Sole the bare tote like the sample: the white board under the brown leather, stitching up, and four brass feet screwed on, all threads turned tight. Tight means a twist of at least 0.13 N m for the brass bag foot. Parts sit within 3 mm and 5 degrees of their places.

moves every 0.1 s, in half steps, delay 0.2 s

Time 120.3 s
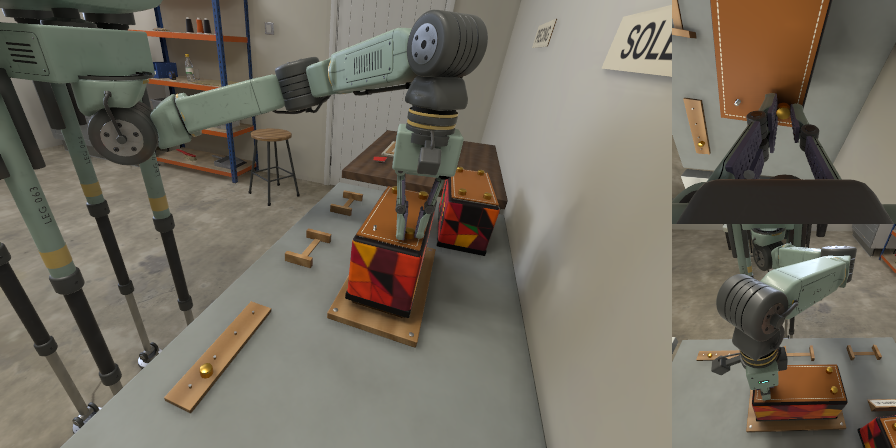C530 R532560356500600500591499459016e482521429

R499500498500620500500
R498500501500620500500
R498500501500620500500
R497500499500620500500e499490498
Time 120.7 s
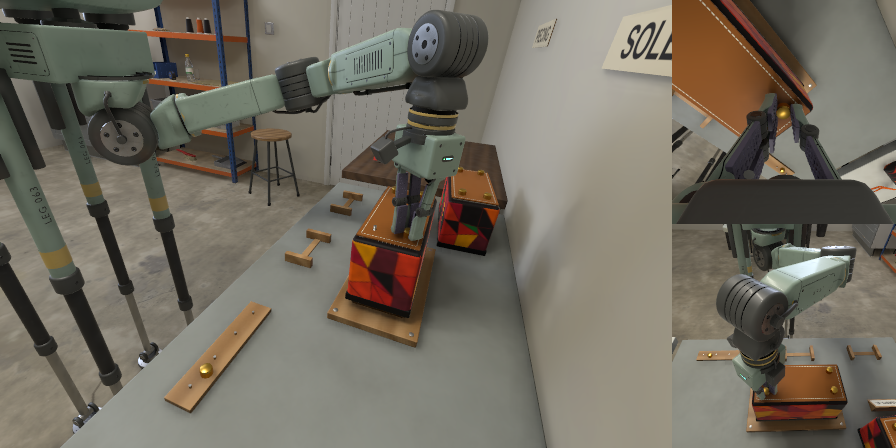C530 R532560356500600500524500403016e482521429

R497500499500618500500
R498500501500602500510
R500500500501536502508
R500500500500466500500
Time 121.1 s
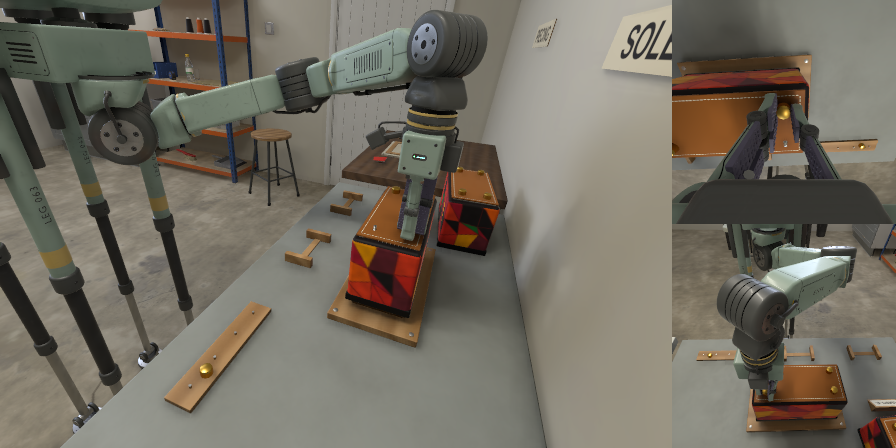C530 R532560356500600499444500417017e482521429

R500500500500416500500
R500500500500390500500
R502500499500380500500e493476500
R502500499500378500500
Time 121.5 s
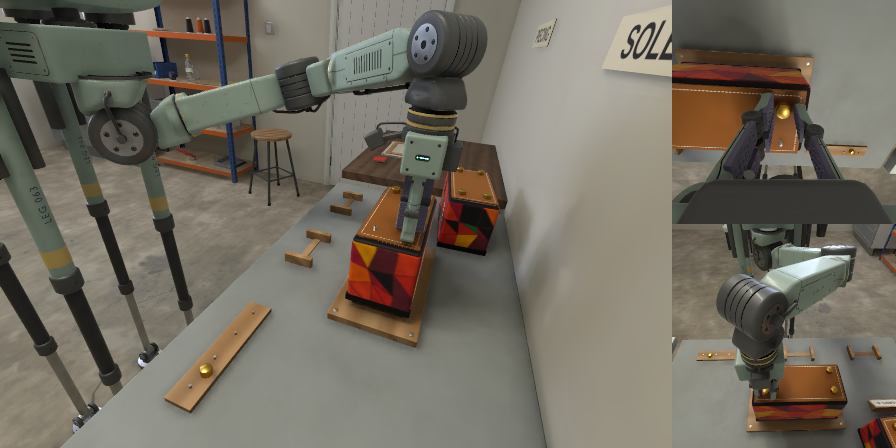C530 R532561356500600500479500402024e482520429

R501498502500380500500
R501498502500378500500
R501500502500378500500
R500500500500382500500
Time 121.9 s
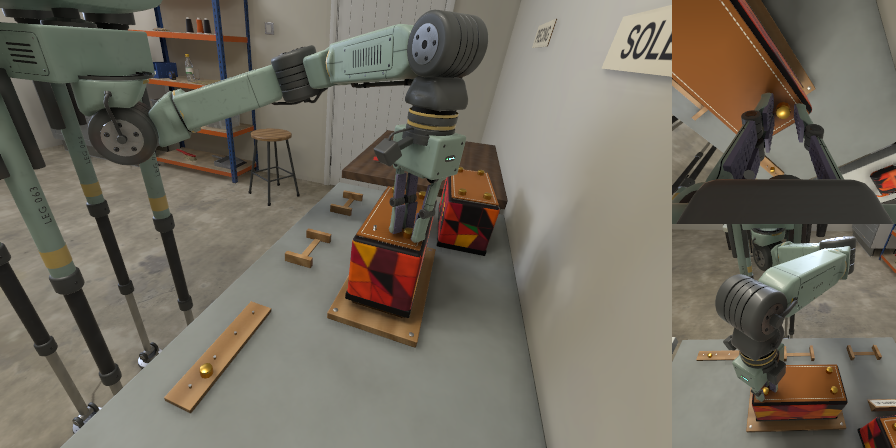C530 R532560356500600500564500423024e480515429

R500500500500380500500
R500500500500378500500
R500500500500380500500e497494502
R499500503500380500500
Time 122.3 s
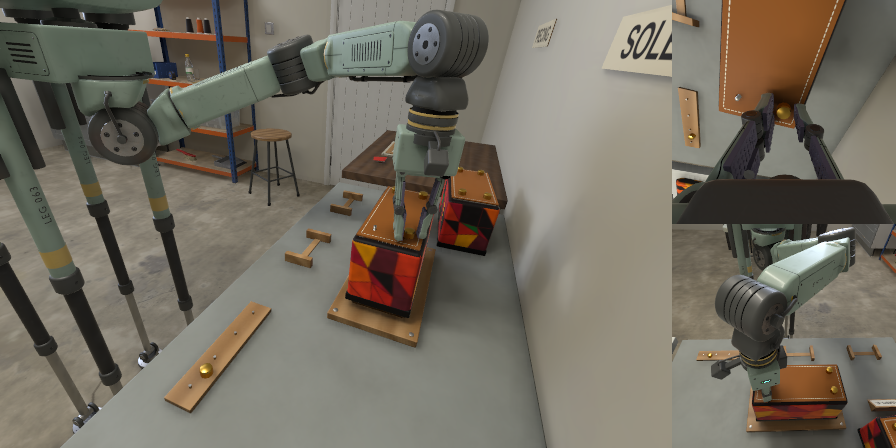C530 R532560356500600500599500512024e478510428

R499500503500382500500e497492502
R500498500500378500500e501504502
R500500500500380500500
R500502500500378500500e498498501
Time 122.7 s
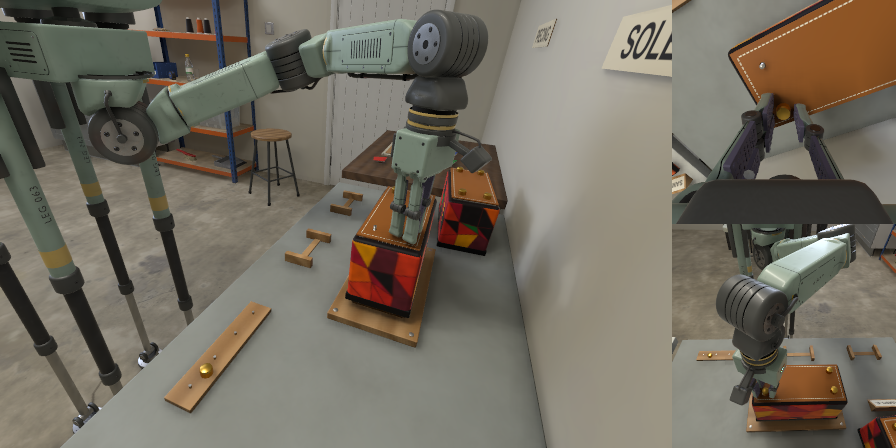C530 R532560356500600500562500578024e478509428

R498500501500380500500e501506502
R498500501500380500500
R500500500500378500500e500498500
R499498498500378500500e503504501
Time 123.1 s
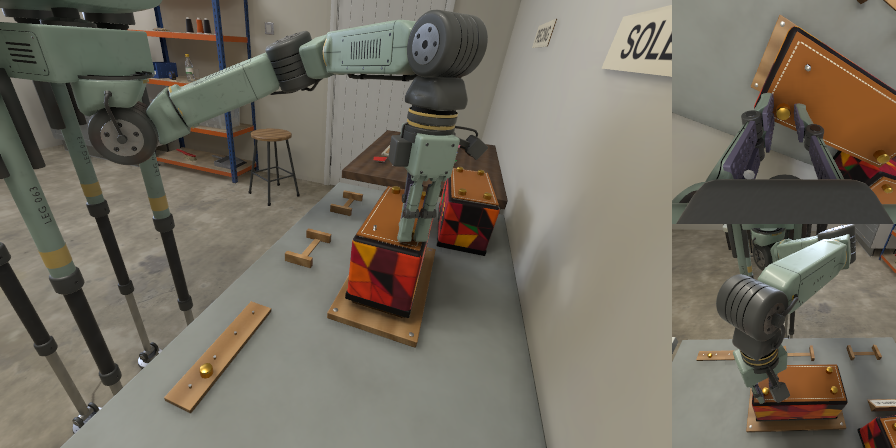C530 R532561356500600500478500597024e478510429

R499502498500378500500
R500500500500380500500e502504499
R500498500500386500500
R500500500500394500500e499496498
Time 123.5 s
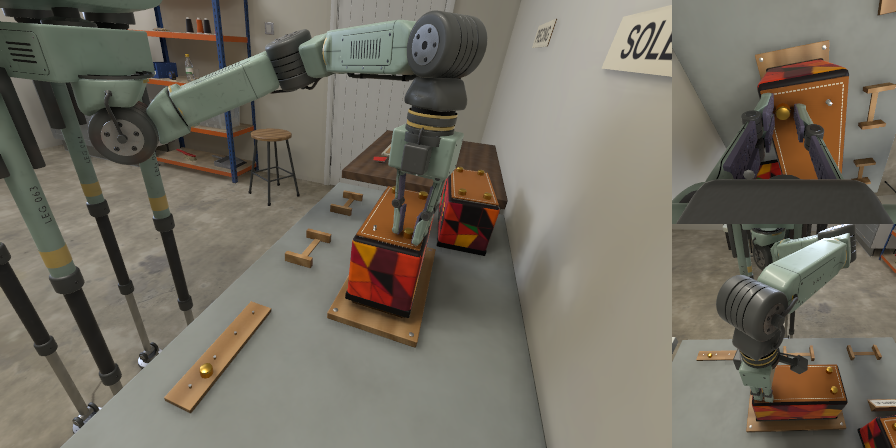C530 R532561356500600500410500543024e478509429

R500500500500436500500
R499502498500476500500
hold
hold
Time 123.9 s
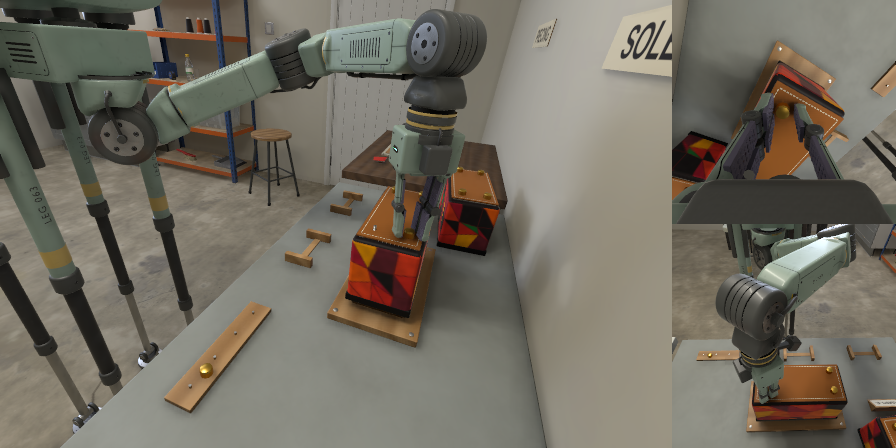C530 R531560356500600500401500483024e478509428

R501498502500530500488
R501500502500562500500
R500500500500590500500
R500500500500610500500
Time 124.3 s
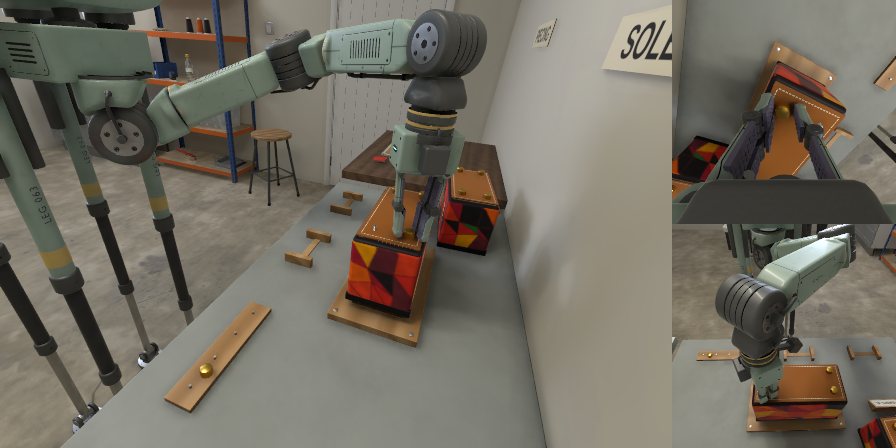C530 R532560356500600500400500497022e478509428

R498500501500618500500
R498500501500622500500
R498500501500622500495
R500500500500622500500
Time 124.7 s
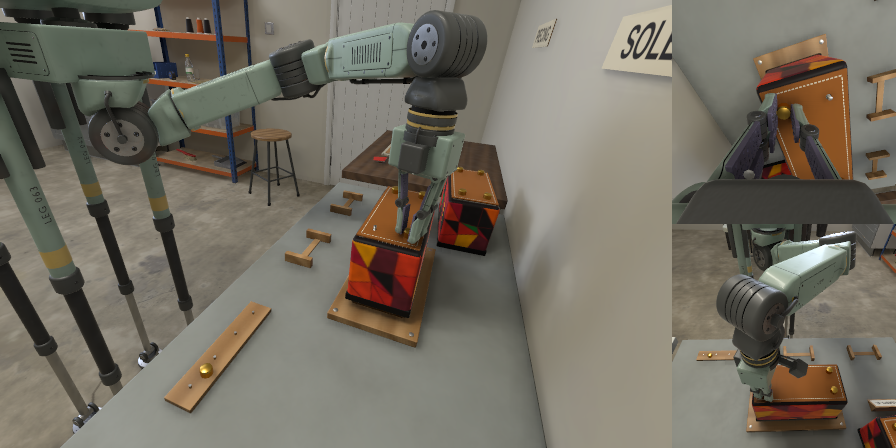C530 R532561356500600500429500570016e479513429

R500500500500620500500
R500500500500622500500
R500500500500622500500
R500500500500620500500
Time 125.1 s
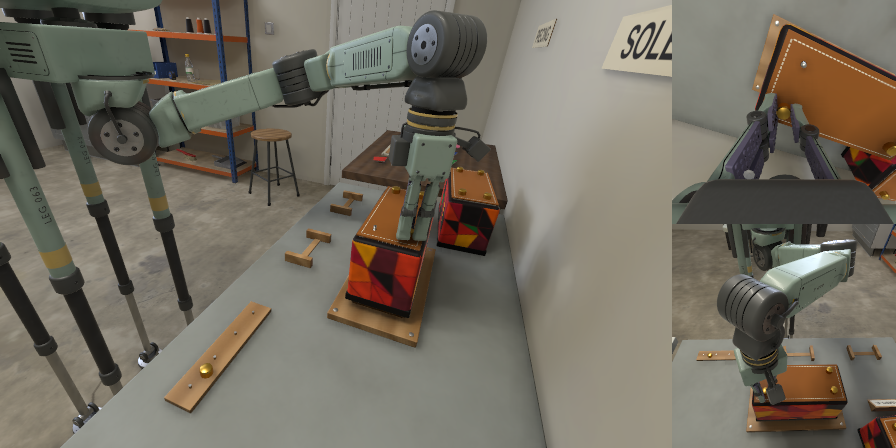C530 R532561356500600500511500599016e481517429

R500500500500622500500
R500500500500620500500
R500500500500622500500e499496498
R499500498500622500500
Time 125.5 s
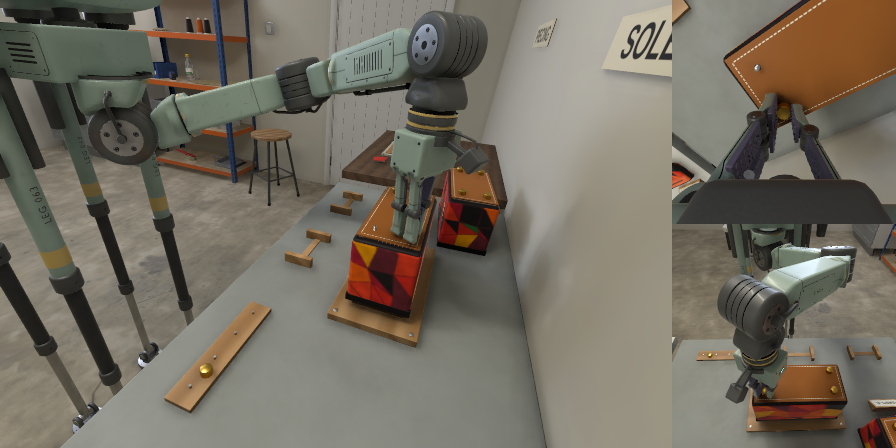C530 R532561356500600500584500554016e482520429

R499500498502622499500
R499500498500620500500
R499500498500620500500e500500500
R499500498500622500500e497486499
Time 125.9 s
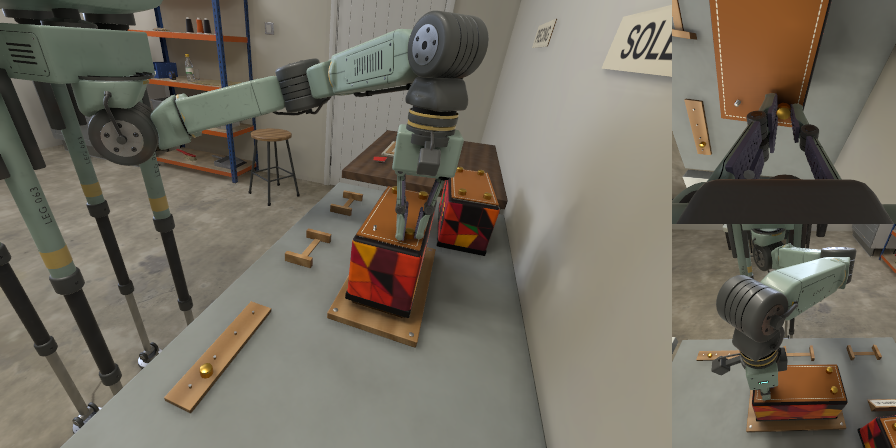C530 R532561356500600500595500468016e482521429

R499500498500624500500
R497500499500622500500
R497500499500620500500
R497500499500620500500e497490502
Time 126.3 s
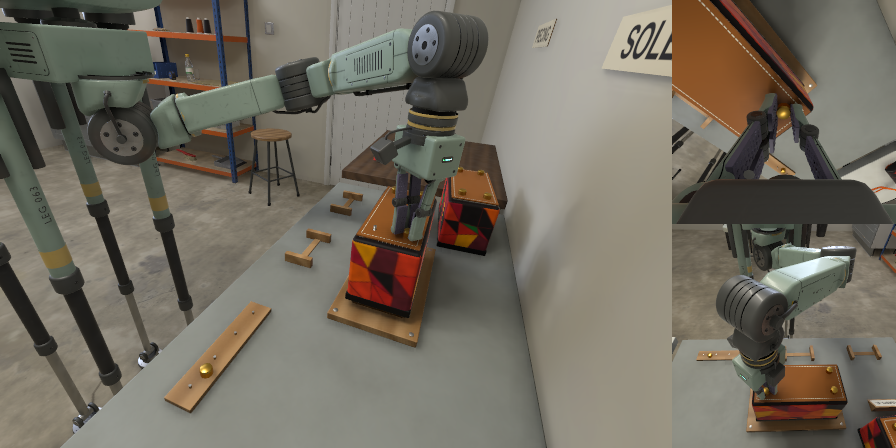C530 R532561356500600500523500403016e482521429

R497500499500618500500
R498500501501600502510
R500500500501536502508
R500500500500464500500
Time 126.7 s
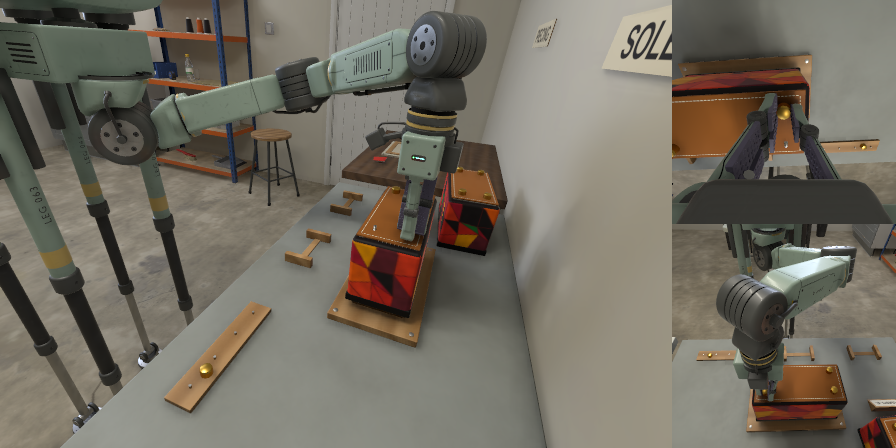C530 R532561356500600500443500418017e482521429

R500500500500414500500
R500500500500390500500
R502500499500380500500
R500500500500382500500
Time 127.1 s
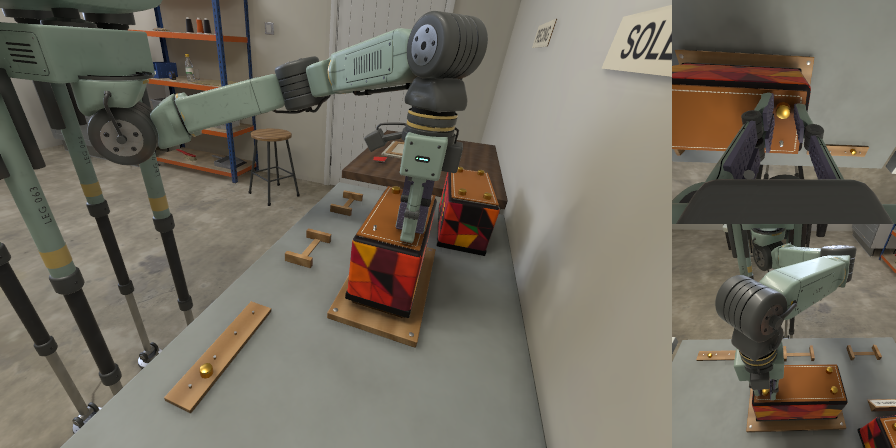C530 R532561356500600500491500400024e482519429

R501500502500380500500
R501500502500380500500e490476503
R500498500499378498500
R500498500500380500500
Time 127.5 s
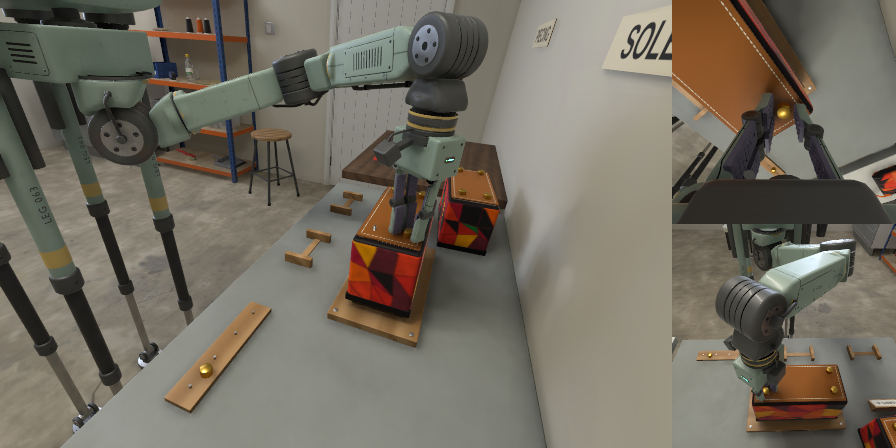C530 R532561356500600500563500422024e481516429

R500500500500380500500
R501502502500378500500
R500500500500378500500e492486502
R501498502500380500500e498500504
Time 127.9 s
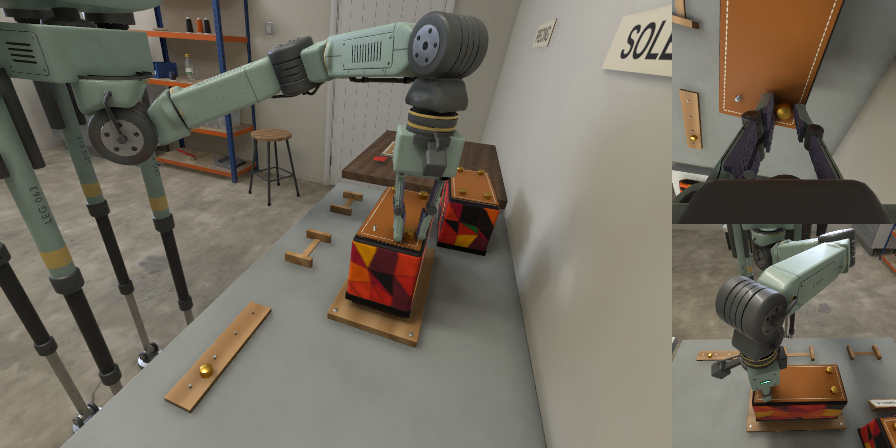C530 R532561356500600500599500512024e479510428

R500500500500380500500
R500500500500382500500e498498501
R498498501500380500500e501502502
R498500501500378500500
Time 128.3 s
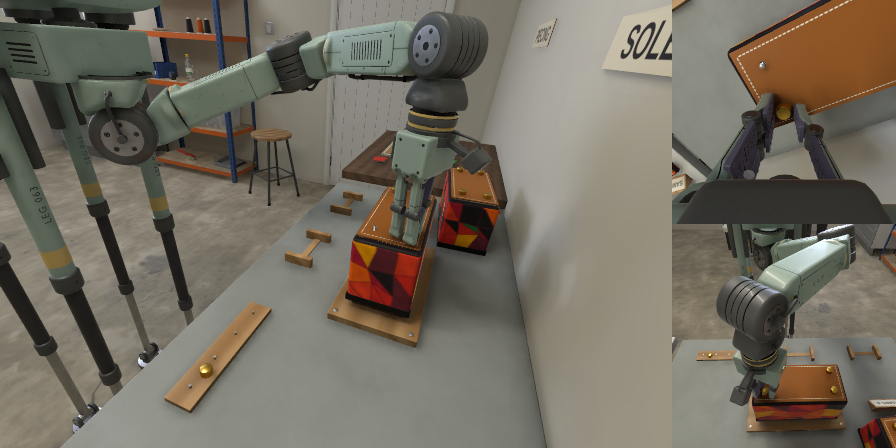C530 R532561356500600500562500578024e478509428

R500500500500382500500e501504502
R500500500500378500500
R500502500500378500500e500502500
R500500500500378500500e501504502
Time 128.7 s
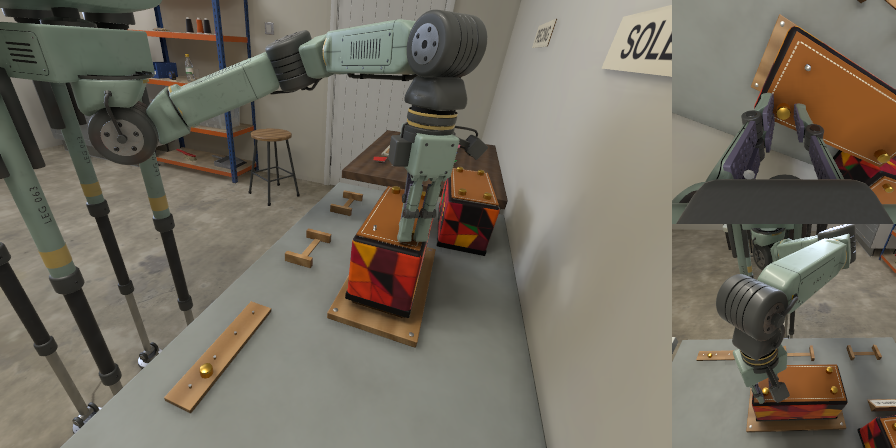C530 R532561356500600500478500598024e478509429

R499500498500378500500
R500500500500380500500e500498500
R499500498500386500500e503506501
R500502500500394500500
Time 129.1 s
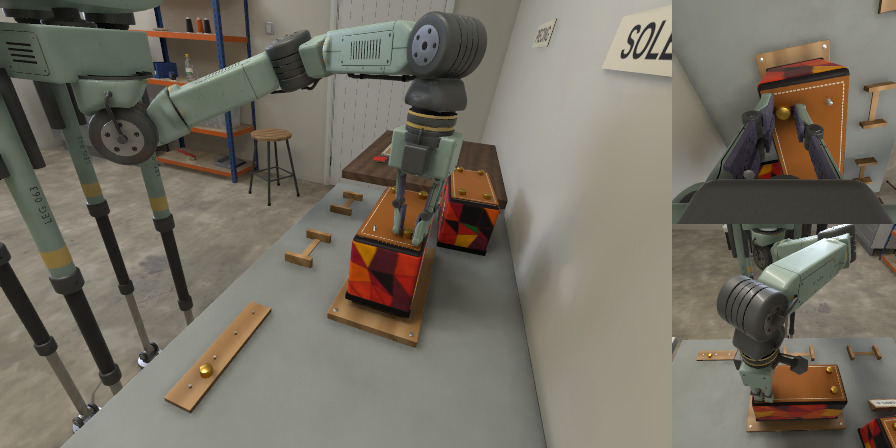C530 R532561356500600500410500543024e478509429

R500500500500432500500
hold
hold
hold
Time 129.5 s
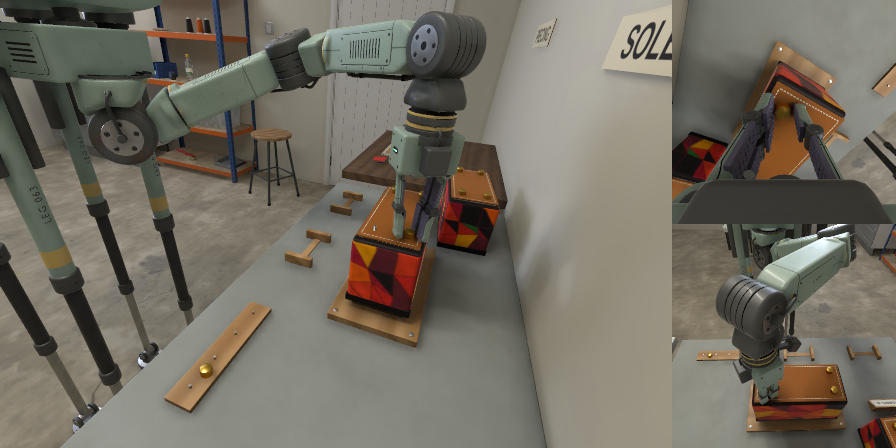C530 R531561356500600500401500484024e478508428

R500500500500530500489
R500500500500562500500
R500500500500590500500
R500500500500610500500
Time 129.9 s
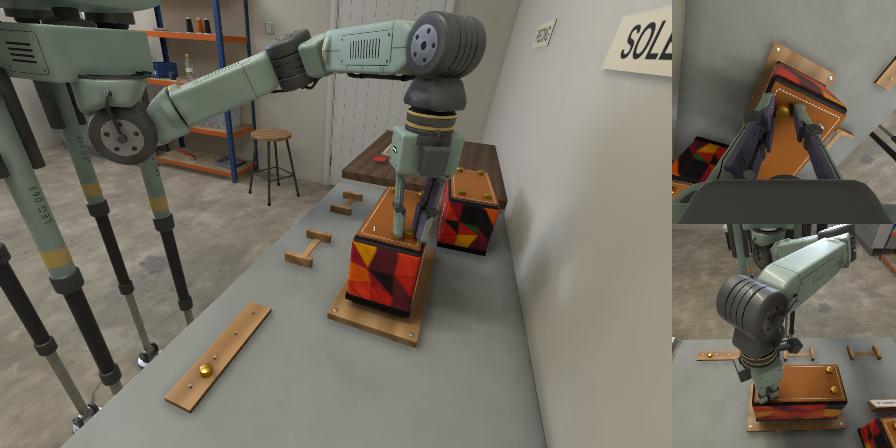C530 R531561356500600500400500498019e478509429

R500500500500618500500
R500500500500620500495
R500500500500622500500
R500500500500622500500
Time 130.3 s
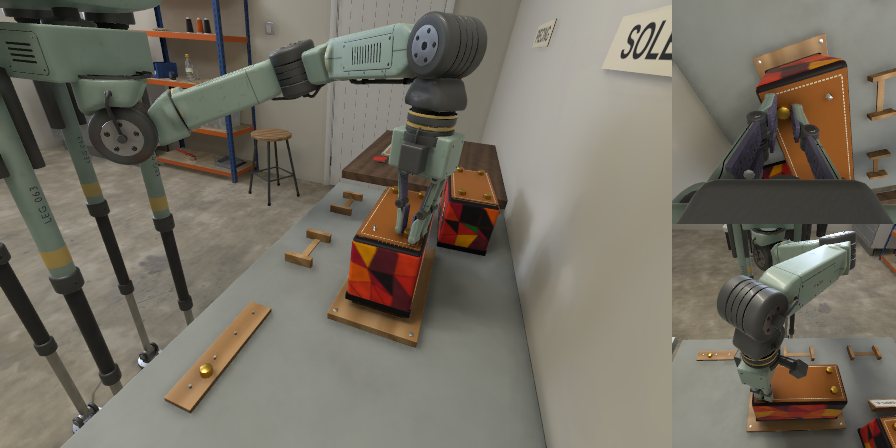C530 R532561356500600500429500571016e479513429

R500500500500622500500
R500500500500622500500e507524500
R500500500500620500500
R500500500500624500500
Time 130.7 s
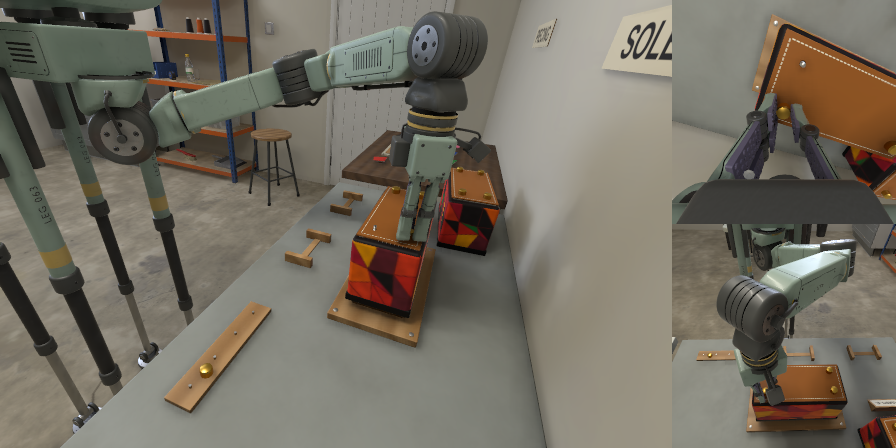C530 R532561356500600500511500599016e481517429

R500500500500622500500
R499500498500620500500
R499500498500620500500e497492502
R498500501500620500500
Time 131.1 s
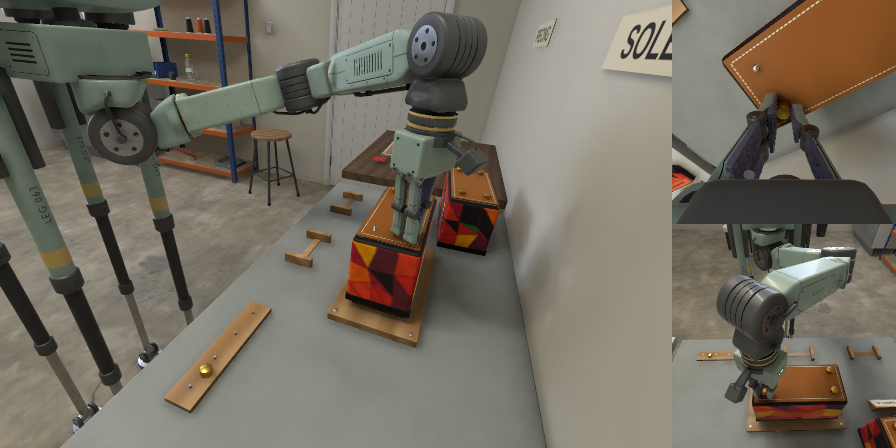C530 R532561356500600500585500553016e482521429

R498500501500620500500
R500500500501620502500
R499500498501622502500e500496496
R499500498500618500500e497488499
